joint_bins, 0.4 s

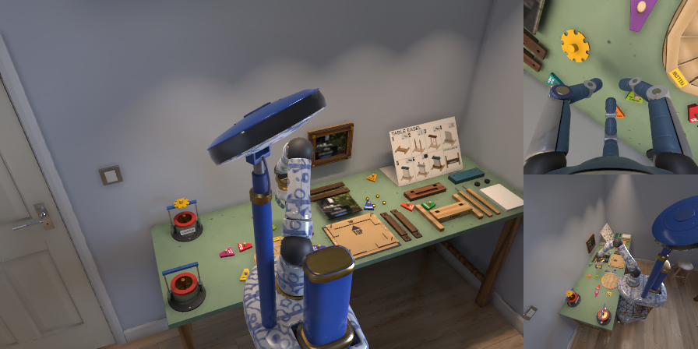R joints 30 37 17 107 -30 30 -95, 531 -162 112, 15 -14 -98, -22 96 -17, 29, tips 0 -23 147, 19 12 147, -19 11 146. Torso joints 578. Base. Camera -850 399 1337, 78 -25 -57, -34 -94 -5

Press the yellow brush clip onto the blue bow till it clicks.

153 187 140 25 152 200 88 51 128 128 128 128 128 128 128 128 128 128 128 128 128
